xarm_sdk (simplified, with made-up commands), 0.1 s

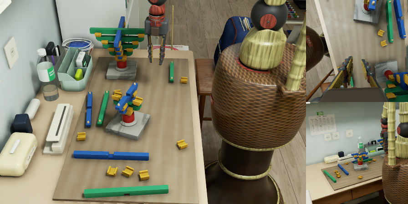R 432 -138 194, 1 1 -100, 98 -21 0, 29. Camera 493 1158 955, -3 -79 -61, -100 4 0
arm.set_servo_cartesian([431.6, -137.6, 194.0, 179.8, -0.7, 77.8])
arm.set_gripper_position(187)

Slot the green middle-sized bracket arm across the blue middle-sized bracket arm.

arm.set_servo_cartesian([406.8, -182.9, 175.6, 179.8, -0.2, 79.8])
